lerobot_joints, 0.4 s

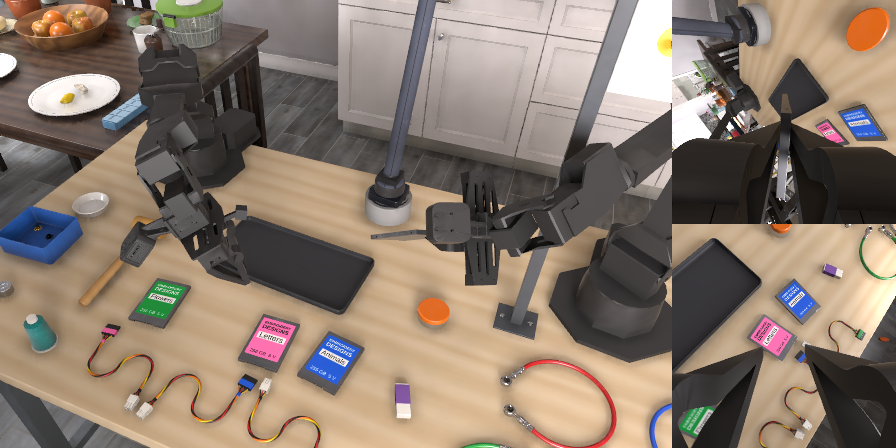R joints 40 39 42 22 91 84, 435 -50 982, -15 37 -92, 68 71 17, 38. L joints 28 -11 117 55 71 -36, 269 179 1026, -22 -76 -62, 64 37 -68, 6. Camera 852 340 1561, -66 -36 -66, -48 88 0
{"right_j1.pos": 40.3, "right_j2.pos": 39.3, "right_j3.pos": 41.8, "right_j4.pos": 22.5, "right_j5.pos": 91.1, "right_j6.pos": 84.1, "right_grip.pos": 57, "left_j1.pos": 28.4, "left_j2.pos": -11.2, "left_j3.pos": 117.1, "left_j4.pos": 54.6, "left_j5.pos": 70.7, "left_j6.pos": -36.1, "left_grip.pos": 9}

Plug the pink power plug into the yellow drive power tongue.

{"right_j1.pos": 31.8, "right_j2.pos": 41.4, "right_j3.pos": 42.7, "right_j4.pos": 13.9, "right_j5.pos": 96.9, "right_j6.pos": 49.1, "right_grip.pos": 57, "left_j1.pos": 28.6, "left_j2.pos": -11.4, "left_j3.pos": 117.0, "left_j4.pos": 54.9, "left_j5.pos": 70.8, "left_j6.pos": -0.8, "left_grip.pos": 3}
